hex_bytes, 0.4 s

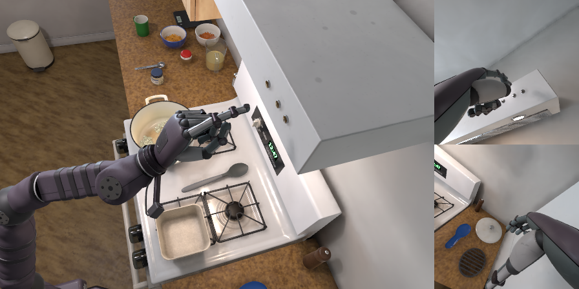R 88 705 -125, 0 100 0, 96 0 29, 114, tips 15 -24 137, 21 109 141, 4 109 141, -13 110 136, -28 111 118. L 68 461 310, 96 5 28, -1 99 -14, 0, tips 35 -91 105, 30 -122 138, 5 -30 73, -9 -28 65, -22 -29 62. Camera 1205, 7 85 53, 100 -8 0

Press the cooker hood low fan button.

8008008008008008000008008008008008008008008008008008008008008008007BF84A870800800800FFF81082380C8008008008057ED7B68017F47EF7FF7FF7EC
